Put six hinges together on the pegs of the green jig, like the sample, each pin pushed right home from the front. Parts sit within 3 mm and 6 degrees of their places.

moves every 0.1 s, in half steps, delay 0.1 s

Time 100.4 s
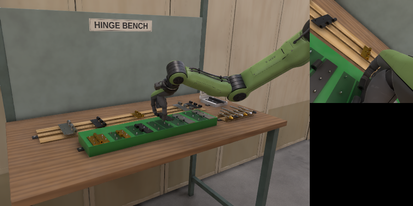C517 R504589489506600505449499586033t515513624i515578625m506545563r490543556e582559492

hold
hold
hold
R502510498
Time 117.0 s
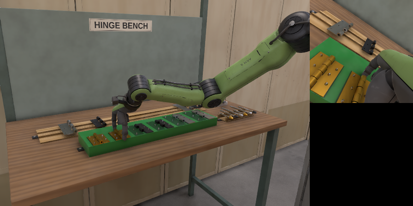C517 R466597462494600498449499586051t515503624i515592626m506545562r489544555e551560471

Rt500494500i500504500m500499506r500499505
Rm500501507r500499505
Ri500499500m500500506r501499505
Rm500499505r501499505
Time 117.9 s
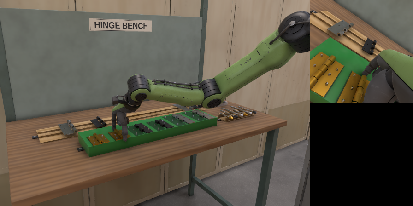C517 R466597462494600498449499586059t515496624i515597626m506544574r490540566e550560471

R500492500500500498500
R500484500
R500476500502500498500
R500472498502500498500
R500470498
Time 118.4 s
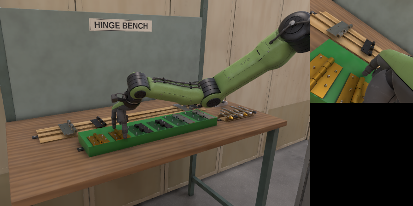C517 R466593462496600499449499586059t515496624i515597626m506544574r490540566e549558471

R500474500501500496500
R500484500
hold
hold
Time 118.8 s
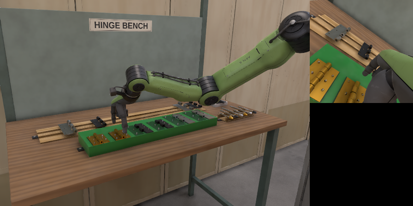C517 R466589462497600500449499586059t515496624i515597626m506544574r490540566e548557470

hold
Rm500500501
Rt500498500i502503500m499501512
Rt500495500i506506500m498514535
Rt500493499i507507499m499537546
Rt500494499i506505499m501557535
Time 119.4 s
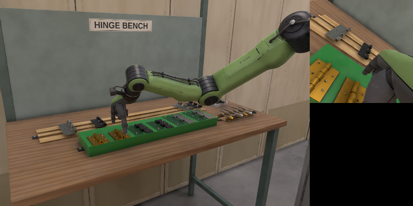C517 R466589462497600500449499586068t515492624i519602625m505550601r490540566e548557470

Rm502546515
Rm502527501
hold
hold
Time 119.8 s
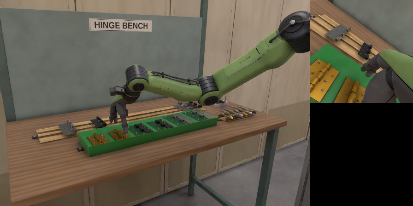C517 R466589462497600500449499586096t515488623i523605624m507604625r490540566e548557470

Rm500501500
hold
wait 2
R497474504502500502500t500509501i500496501m500495500
R492450511503500506500t500516501i500488501m500488500
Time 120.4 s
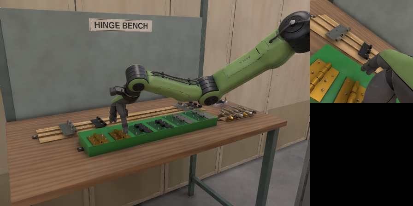C517 R466587462497600500449498586096t515490624i523604625m507605625r490540566e547557470

R486444528508498513500t500515501i500489500m500488500
R484456546512494518500t500512500i500492499m500488500
R480466556515490520500i501492499m500488500
R478474558515488520500t500507500i500489500m500488500
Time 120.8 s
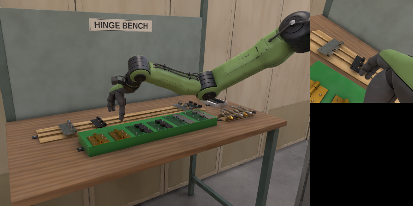C517 R462577471485599507446486583066t515508624i523590625m507588625r490540566e548553478

R479478554517488520500t500507500i500498500m500499500
R481480550517486520500t501522498i499493500m499494499r500500498
R482480544517482520500t500503500i500497500m500497500r500500501
R481480540518480519500t501513498i500488499m500488498r500500499
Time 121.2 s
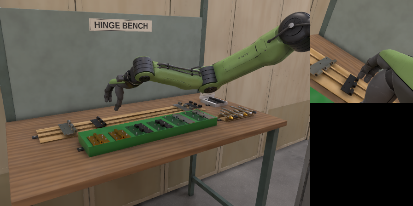C517 R457573482470594517441468574043t516523624i523581625m506581625r490540565e552549490

R482480532518476517500t499490501i501500500m500500501r500500501
R482480526516474514500m500503501
R484482516516472514500
R485482510515472512500t500496500
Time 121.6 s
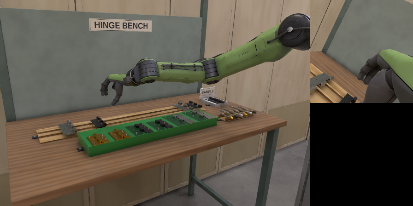C517 R453569488456587521434453558051t515514625i524580625m506580625r490540566e556541500

R488484500515470508500
R489486492513468508500
R490490487513466506500
R490492481512464504500
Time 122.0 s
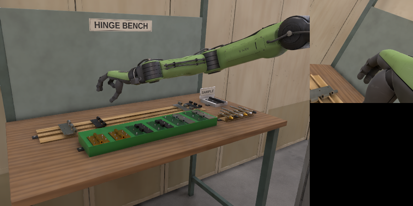C517 R450566487447583519426444537053t515513625i524581625m506581626r490540566e558532507

R494496473512464502500
R496496467510462499500
R501500466508462497500
R503500464509462495500
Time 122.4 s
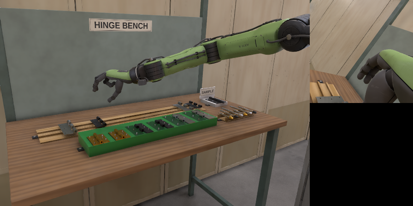C517 R449565481443582510419442511053t515513625i524581625m506581626r490540566e558521511

R505504464509464493500
R505506466509464491500
R506510471508464489500
R508512473508466487500
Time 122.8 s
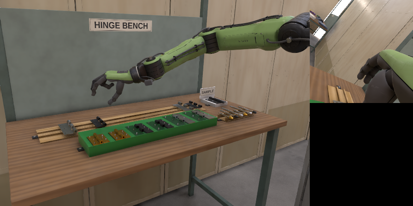C517 R450566474447585501416447486053t515513625i524581625m506581626r490540566e556511511

R511514475508468487500
R511514477508470485500
R512514483508470483500
R512512485508472483500
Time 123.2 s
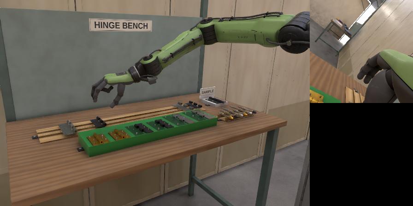C517 R453569469456590495417458464053t515513625i524581625m506581626r490540566e552502508

R512512487506474483500
R513510490507474481500
R513508492509474481500
R513506494509476481500
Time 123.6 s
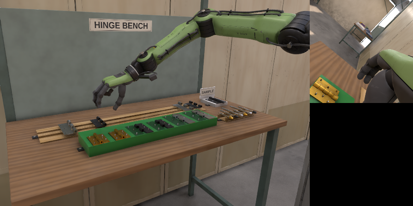C517 R456572467469595493421470446053t515513625i524581625m506581626r490540566e548495503

R513506496509478481500
R512502498507480481500
R510498499507480481500
R510496499509482481500
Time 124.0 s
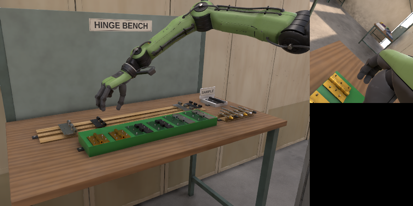C517 R459572467483598495427484434053t515513625i524581625m506581626r490540566e544490497

R510494497509482481500
R510492497508484483500
R510490499506484483500
R510488499506484483500
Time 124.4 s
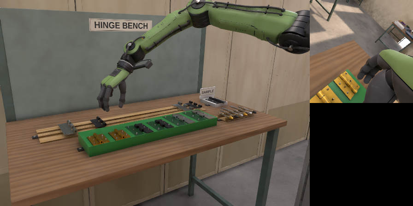C517 R462571467496600499435497424053t515513625i524581625m506581626r490540566e539487491

R508486497508486483500
R509484495508486483500
R509482495506486483500
R509482495506488485500
